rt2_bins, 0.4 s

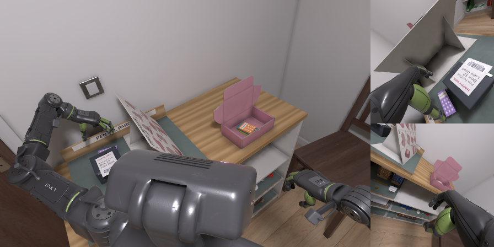R 383 -171 130, 14 13 -98, 69 69 19, 40, tips 15 19 124, 24 74 125, 7 74 126, -10 40 66, -22 39 60. L 343 622 164, 0 0 -100, -68 74 0, 96, tips 15 12 123, 23 -104 125, 6 -106 125, -10 -40 66, -22 -39 60. Base. Camera -67 -92 785, 64 40 -66, 44 -89 -12

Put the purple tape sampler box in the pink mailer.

0 128 128 128 128 128 128 149 128 128 128 128 128 128 128 128 128 128 128 128 128 128 128 140 143 78 129 129 126 0 128 128 128 128 128 128 128 128 128 128 128 128 128 128 128 128 128 128
